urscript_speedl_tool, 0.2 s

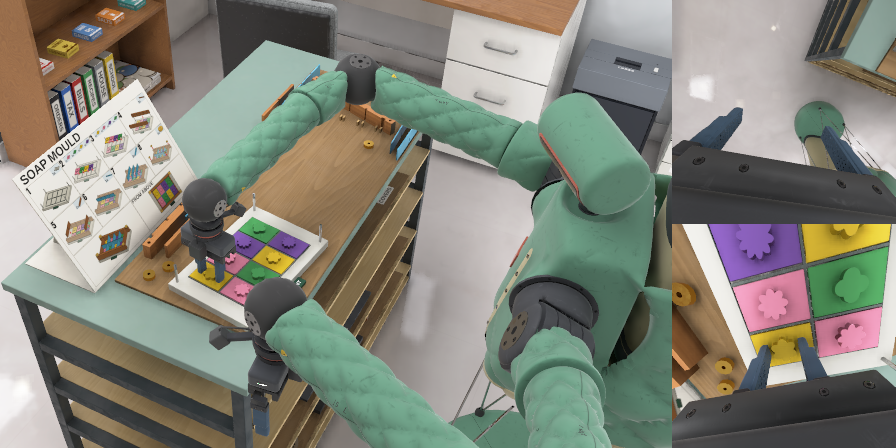R -214 1243 1165, 0 100 0, 85 0 -53, 38. L -43 1026 700, 0 100 0, 32 0 95, 110. Base. Camera 1289, 3 68 73, 100 -5 0

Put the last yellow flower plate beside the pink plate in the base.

speedl(in_tool([0.003, 0.002, -0.075, 0.00, 0.00, 0.00]), a=5) # right
rq_move(166) # right
speedl(in_tool([0.000, 0.000, 0.000, 0.00, 0.00, 0.00]), a=5) # left
rq_move(0) # left
set_base([0.000, 0.000, 0.00])
